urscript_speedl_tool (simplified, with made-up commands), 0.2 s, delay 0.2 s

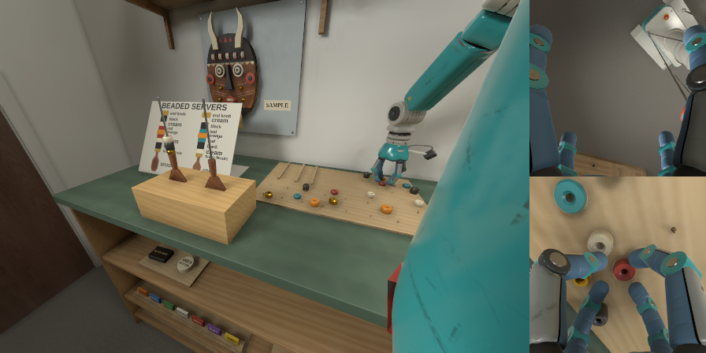R 417 270 546, 2 100 0, -100 2 -1, 31, tips 0 -21 121, 22 0 123, 0 24 123, -21 0 124. L -390 -172 36, 0 100 1, 66 0 75, 126, tips 0 73 123, 73 0 123, 0 -73 123, -73 0 123. Base. Head -49 26. Camera 1102, 0 43 90, 100 0 0

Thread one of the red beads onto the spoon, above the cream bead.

right: speedl(in_tool([0.000, 0.000, 0.000, 0.00, 0.00, 0.00]), a=5)
right: rq_move(208)
right: set_thumb([0.000, 0.000, 0.000])
right: set_index([-0.016, 0.000, 0.000])
right: set_middle([0.000, -0.014, 0.000])
right: set_ring([0.009, 0.000, -0.001])
left: speedl(in_tool([0.002, 0.000, 0.000, 0.00, 0.00, 0.00]), a=5)
left: rq_move(0)
left: set_thumb([0.000, 0.000, 0.000])
left: set_index([0.000, 0.000, 0.000])
left: set_middle([0.000, 0.000, 0.000])
left: set_ring([0.000, 0.000, 0.000])
set_base([0.000, 0.000, 0.00])
set_head([0.00, 0.00])
